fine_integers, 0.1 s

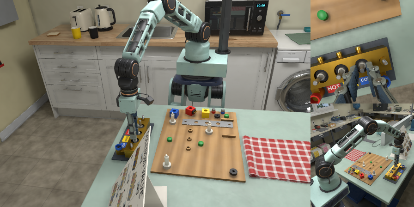R 624 -178 86, 1 0 -100, 100 7 1, 19. Base. Camera 1386 148 709, -82 -25 -51, -26 96 -5
62360,-17787,8605,21355,22958,81,1855,0,0,0

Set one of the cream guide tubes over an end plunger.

62684,-17127,10731,21357,22961,81,1859,-14,-7,-1
